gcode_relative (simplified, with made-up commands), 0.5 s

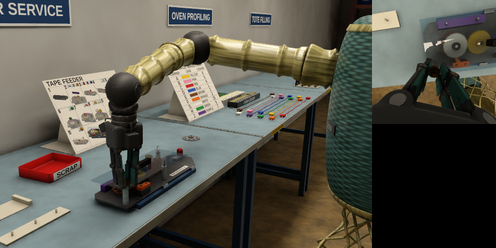R 730 50 93, 0 0 -100, -79 -62 0, 21. Base. Camera 550 985 488, 3 -97 -25, -100 -3 2

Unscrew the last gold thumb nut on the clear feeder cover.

G91 G1 X0.0 Y0.0 Z0.3 A-0.1 B-0.2 C55.6 S15.5
